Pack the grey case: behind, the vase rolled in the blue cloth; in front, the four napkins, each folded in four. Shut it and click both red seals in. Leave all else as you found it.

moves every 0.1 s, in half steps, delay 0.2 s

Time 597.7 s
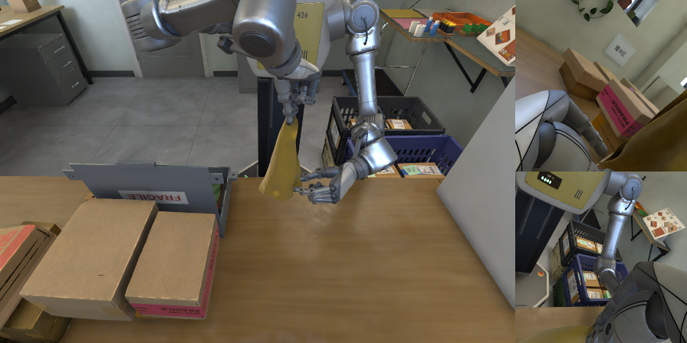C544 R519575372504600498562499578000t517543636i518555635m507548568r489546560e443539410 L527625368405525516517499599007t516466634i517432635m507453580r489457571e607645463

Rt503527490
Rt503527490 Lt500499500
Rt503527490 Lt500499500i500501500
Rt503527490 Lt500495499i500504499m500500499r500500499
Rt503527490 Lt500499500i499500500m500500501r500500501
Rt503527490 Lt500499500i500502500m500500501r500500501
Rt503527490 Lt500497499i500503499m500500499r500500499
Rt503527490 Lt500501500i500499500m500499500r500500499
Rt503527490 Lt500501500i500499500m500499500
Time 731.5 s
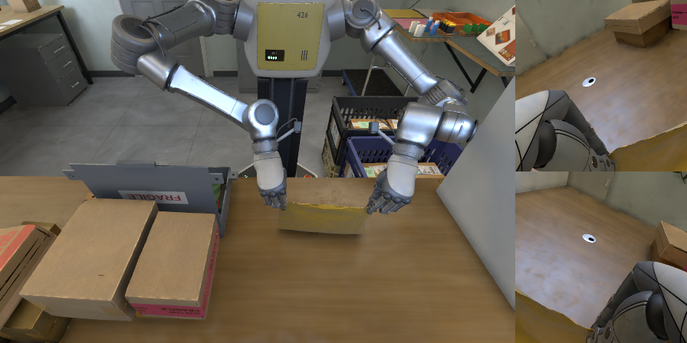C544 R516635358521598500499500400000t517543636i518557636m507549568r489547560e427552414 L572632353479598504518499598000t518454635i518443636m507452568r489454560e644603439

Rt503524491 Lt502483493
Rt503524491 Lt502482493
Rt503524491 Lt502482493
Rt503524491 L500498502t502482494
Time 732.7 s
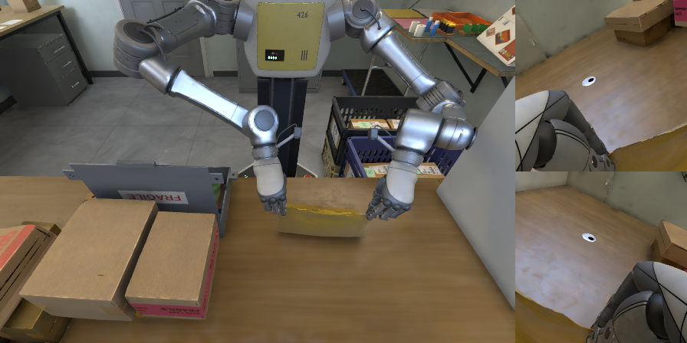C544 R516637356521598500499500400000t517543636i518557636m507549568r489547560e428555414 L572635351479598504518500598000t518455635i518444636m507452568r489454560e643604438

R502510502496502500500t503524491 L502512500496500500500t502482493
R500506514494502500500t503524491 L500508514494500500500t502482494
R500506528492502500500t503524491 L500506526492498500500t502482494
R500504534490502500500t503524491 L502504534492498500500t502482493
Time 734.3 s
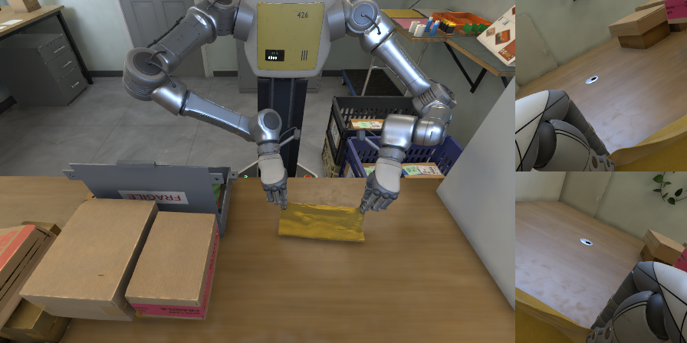C544 R518648372520596480495480402000t517543636i518557636m507549568r489547560e427573416 L574647366477596488514516598000t518455635i518444636m507452568r489454560e652615459

R500518522492502500500t503524491 L500518524496500500500t502482493
R502518520494502500500t503524491 L500518522494498500500t502482493
R502520522494502500500t503524491e510524502 L502520522494498500500t502482493
R500520522492502500500t503524491e508522502 L500520522494498502500t502482493
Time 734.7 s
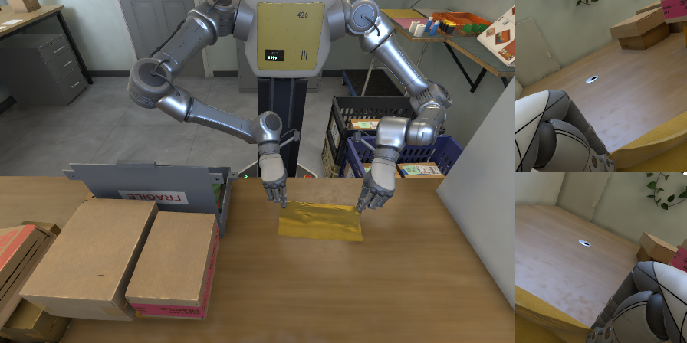C544 R519652376519595474494475403000t517543636i518557636m507549568r489547560e428579417 L575651371476596484514519597000t518455635i518444636m507452568r489454560e653618465

R500520520492500500500t503524491 L500520522494498502500t502482493
R500518518494500500500t503524491 L500520520494500500500t502482494
R500516518494502500500t503524491 L500518518496500500500t502482494
R500514514494502500500t503524491 L500514514496500500500t502482493
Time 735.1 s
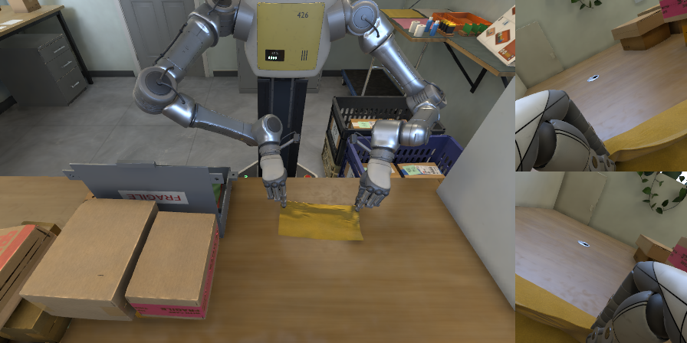C544 R519657380519593469493470405000t517543636i518557636m507549568r489547560e430584418 L575656375475595480512524596000t518455635i518444636m507452568r489454560e653621472

R500508510t503524491 L500510510t502482493
R498506506t503524491 L500504506498498500500t502482493
R498502504t503524491 Lt502482493
Rt503524491 Lt502482493
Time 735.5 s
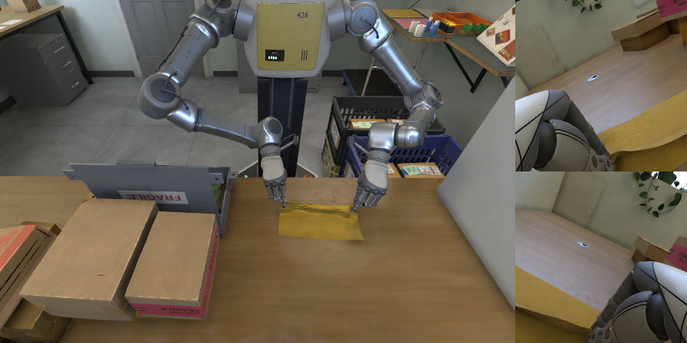C544 R519659382519592466492467406000t517543636i518557636m507549568r489547560e431588419 L576659377475594477512526596000t518455635i518444636m507452568r489454560e653622475

Rt503524491 L498498502t502482493
Rt503524491 Lt502482494
R500498502498500500500t503524491 Lt502482494
R500500504t503524491 L498500504t502482493
R498504504t503524491 L500504506t502482493
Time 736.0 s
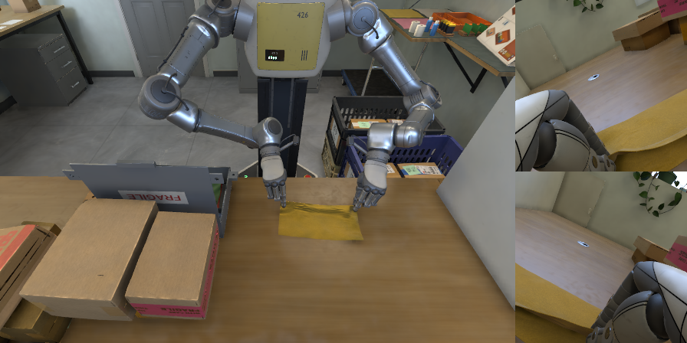C544 R519660382519592466492467406000t517543636i518557636m507549568r489547560e431588419 L575659377475594477511526596000t518455635i518444636m507452568r489454560e653623475

R498506506498500500500t503524491 L500506508498500500500t502482493
R498506508t503524491 L500506510t502482493
R500508510496502498500t503524491 L498508510498500500500t502482493e494512514
R500508508t503524491 L498508510498500500500t502482493
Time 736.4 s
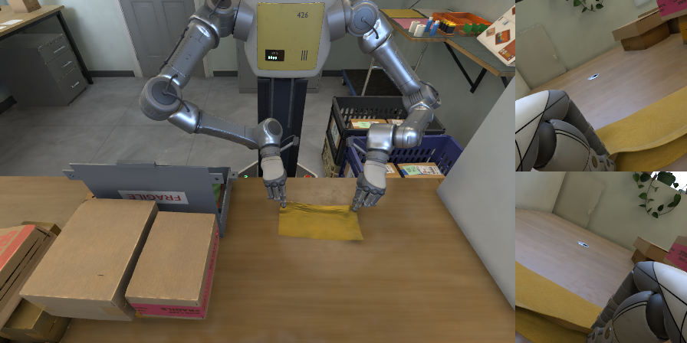C544 R519661383519592465492466406000t517543636i518557636m507549568r489547560e431590419 L576660379475594476511527596000t518455635i518444636m507452568r489454560e653623477

R498510508498500500500t503524491 L500508510498500502500t502482494
R498506506t503524491e506500498 L500506508t502482494
R500504506498500500500t503524491 L498504508498500500500t502482493
Rt503524491 L498502506t502482493
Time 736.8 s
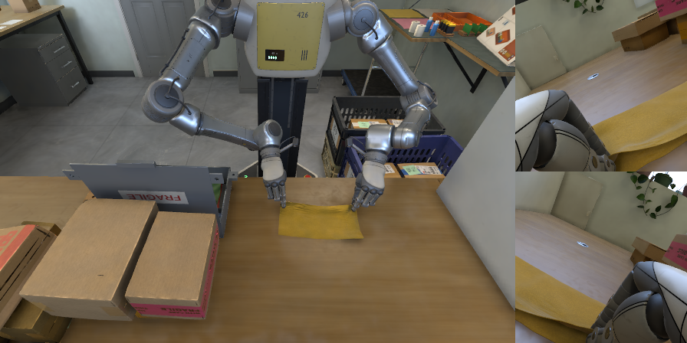C544 R519663384519591463492464407000t517543636i518557636m507549568r489547560e432592420 L576662380474593475511528595000t518455635i518444636m507452568r489454560e653625480

Rt503524491 Lt502482493
Rt503524491 Lt502482493
Rt503524491 Lt502482493
Rt503524491 Lt502482493
R498498504t502521492i503481492m500500501r500499501 L498498504t502484494i503515494m500500501r500500501
R498496508t501511495i501490496m500499505r500498504 L500496508t500493497i501507497m500501505r500501505
R500496512t500504498i499497499m500499509r500499506 L500494512t500499499i500501499m500500506r500501506
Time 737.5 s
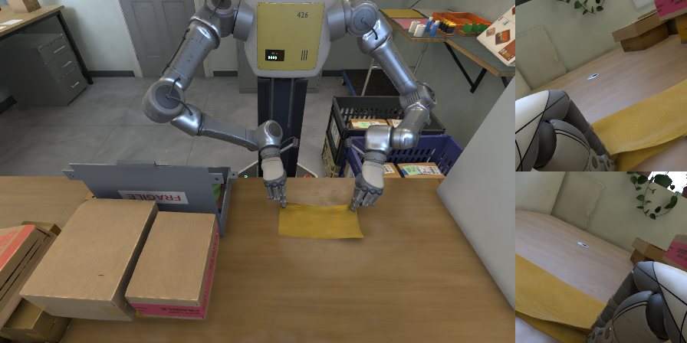C544 R520663385519591463491464407000t517543636i518557636m507549568r489547560e432592420 L576663381475593475511529595000t518455635i518444636m507452568r489454560e653625481

R500494514t500497499i498504499m500501508r500497508 L500494512t499506500i498495500m500502509r500503508
R500494514t500500499i499502499m500500507r500498507 L500494510t500502499i500498500m500501508r500502507
R500494512t500497499i499505499 L500494512t499505499i499495500m500500505
R500496510t499494500i499507500 L498496510t499506500i499493500
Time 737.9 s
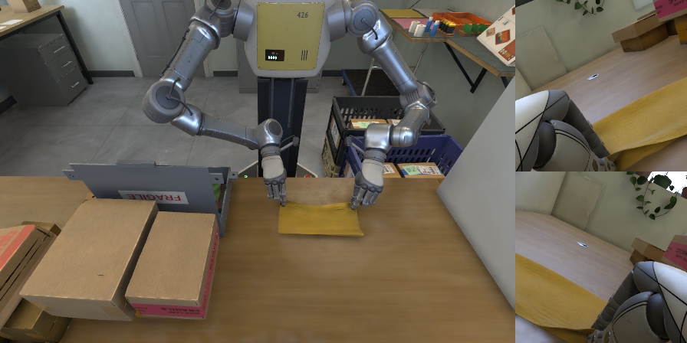C544 R520663387519591463491464407000t517542635i518559636m507548577r489543568e432593420 L576662383475593474511529595000t517458635i518441636m507454577r489456568e653625482

Rt499491500i499509500 Lt499509500i499491500
Rt499493500
hold
hold
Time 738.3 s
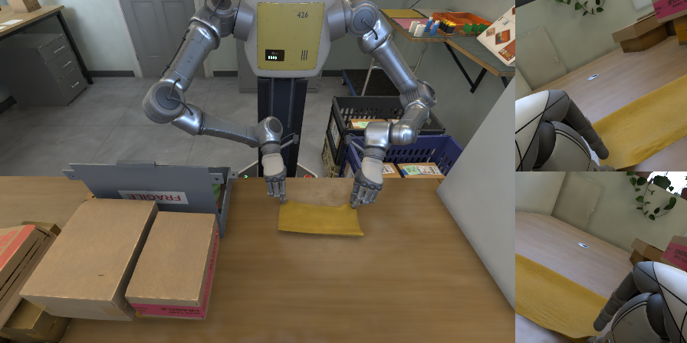C544 R520662388519591463491464407006t516535634i517567635m507547580r489543571e432593420 L576662384475593474511529595007t516466634i517433636m507453580r489457572e654625483

hold
R498498504 L500496504
R498498506t500499500i500502500 L500496508t500501500i500499500
R498496510 L500496510
R500496512t500498500 L500494512t500502500i500498500
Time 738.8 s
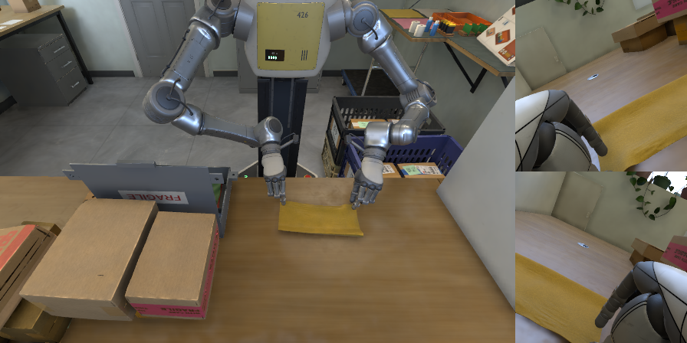C544 R520662388519591463491464407010t516532634i517568635m507547580r489543571e432594420 L576662384475593475511529595010t516468634i517431636m507453580r489457572e654625484

R500494514 L498492512
R500490514502500500500t500498500i500502500e502492496 L498490512502500500500
R500482510508498500500e498480492 L500482512506500498500t500501500i499498500
R500474508512498500500t500499500e492472492 L500474510508502498500t500501500
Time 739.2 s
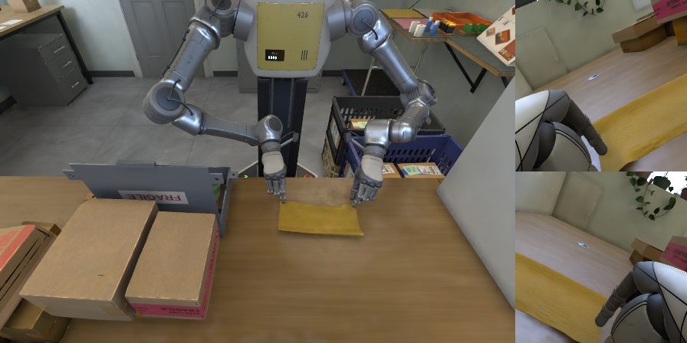C544 R520661391519591463491464407012t515530634i517570635m507547580r489543571e432593420 L576661386475593475511529595012t515470634i517430636m507453580r489457572e655624485

R500462508512498500500t500499500i499501500e488464490 L498464508510504498500t500501500
R498454508514496500500t500499500i500502500e488456490 L498456508512502498500t500502500i500498500
R498454506512496500500t500499500i500502500e488456490 L498454508510502498500
R498456506510498500500t500499500 L498454506508502498500
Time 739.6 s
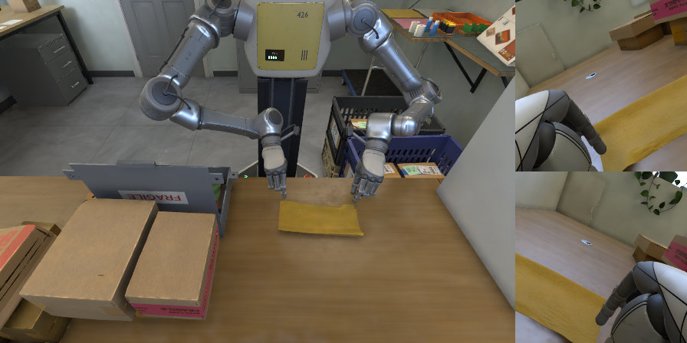C544 R520655393520594471493472404015t515529634i517572635m507547580r489543571e430586418 L577655388476595481513522597014t515471634i516428636m507453580r489457572e658620480

R500462504508498500500t500499500 L500462504508502498500
R500470502506498500500 L498472502
R498484502 L498484502
hold
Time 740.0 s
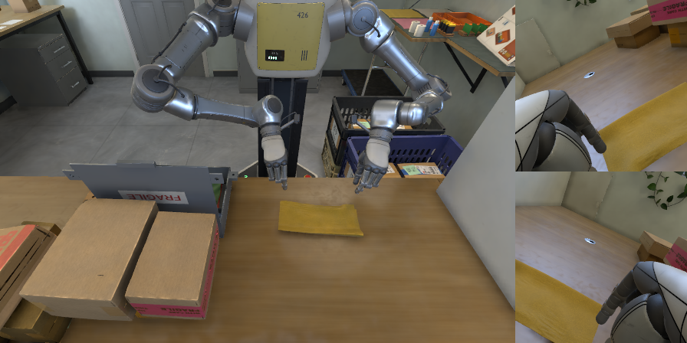C544 R520647394520595478495479402016t515528634i517573635m507547580r489543571e428579417 L577646390477596487514516598016t515472634i517427636m507453580r489457572e660615475

hold
hold
R500496498502496502500t500499500
R502492496504492506500i500501500
